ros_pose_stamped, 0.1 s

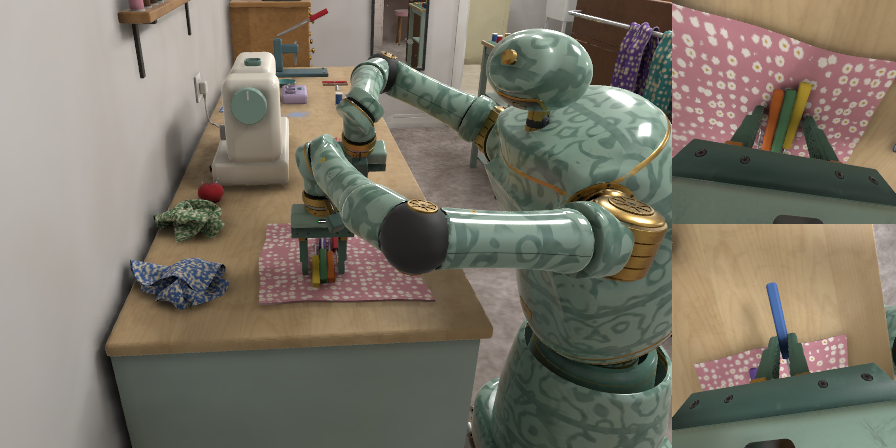R 502 -191 206, -2 -33 -94, -100 2 1, 13. L 586 29 151, 0 0 -100, 100 -2 0, 56. Base. Camera 623 902 686, -6 -89 -46, -100 7 0
right_pose: {position: {x: 0.5023, y: -0.1907, z: 0.2058}, orientation: {x: 0.690, y: -0.704, z: 0.114, w: 0.125}}
right_gripper: {position: 0.0130}
left_pose: {position: {x: 0.5859, y: 0.0292, z: 0.1505}, orientation: {x: -0.715, y: -0.699, z: 0.001, w: 0.001}}
left_gripper: {position: 0.0558}
base: {forward: 0.0000, left: 0.0000, turn_left: 0.000}

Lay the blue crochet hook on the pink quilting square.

right_pose: {position: {x: 0.5514, y: -0.1991, z: 0.2061}, orientation: {x: 0.690, y: -0.703, z: 0.119, w: 0.123}}
right_gripper: {position: 0.0092}
left_pose: {position: {x: 0.5859, y: 0.0292, z: 0.1504}, orientation: {x: -0.715, y: -0.699, z: 0.001, w: 0.001}}
base: {forward: 0.0001, left: 0.0000, turn_left: 0.000}
